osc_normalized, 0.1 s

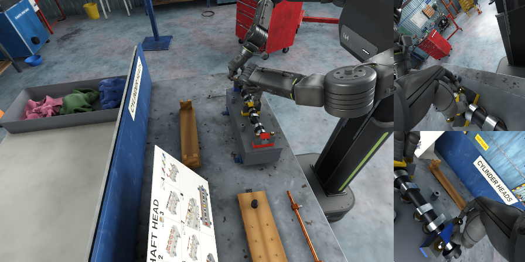R 497 -179 179, -1 -1 -100, 97 25 -2, 7, tips 15 25 90, 15 52 92, 6 37 53, -8 36 47, -18 35 43. L 448 -1 180, 1 2 -100, 52 86 2, 7, tips 16 -24 91, 16 -51 92, 6 -38 54, -8 -36 48, -18 -35 43. Base. Camera 710 674 773, 0 -68 -73, -99 9 -9

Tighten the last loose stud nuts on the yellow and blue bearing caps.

[0.000, 0.000, 0.000, 0.001, 0.002, 0.219, 0.70, 0.000, 0.000, 0.000, 0.000, 0.000, 0.000, 0.000, 0.000, 0.000, 0.000, 0.000, 0.000, 0.000, 0.000, 0.000, -0.001, 0.005, 0.002, 0.001, -0.003, 0.223, 0.72, 0.000, 0.000, 0.000, 0.000, -0.006, 0.000, 0.000, 0.000, 0.000, 0.000, 0.000, 0.000, 0.000, 0.000, 0.000, 0.000, 0.000, 0.000]
